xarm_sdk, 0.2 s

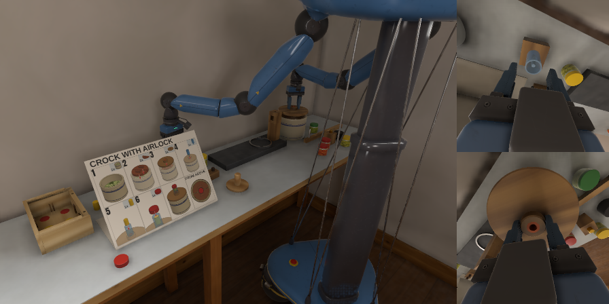R 608 37 965, 0 0 -100, 0 -100 0, 47. L 234 733 910, 0 0 -100, 67 -74 0, 60. Base. Camera -969 665 1487, 88 -14 -45, -15 -99 1
right.set_servo_cartesian([607.8, 37.4, 965.1, 179.8, 0.1, -0.1])
right.set_gripper_position(423)
left.set_servo_cartesian([233.9, 732.9, 909.8, 179.9, -0.2, 42.3])
left.set_gripper_position(539)
base.move(0.0, 0.0, 0.0)

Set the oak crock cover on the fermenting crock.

right.set_servo_cartesian([608.5, 39.7, 953.8, 180.0, 0.0, 0.0])
right.set_gripper_position(333)
left.set_servo_cartesian([233.5, 732.1, 910.6, 179.9, -0.3, 42.4])
